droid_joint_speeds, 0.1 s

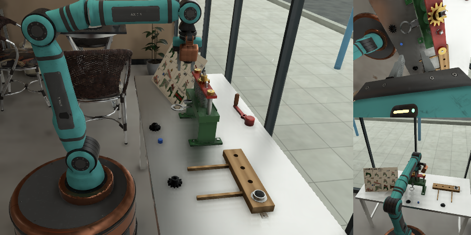R joints 6 -14 100 0 93 91, 510 -43 340, 0 0 -100, 99 -12 0, 42. Base. Camera 255 -1240 810, 16 85 -50, 99 -16 5

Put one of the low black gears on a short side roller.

[0.16, -0.03, 0.12, 0.00, -0.09, -0.16, 0.51, 0.000, 0.000, 0.00]
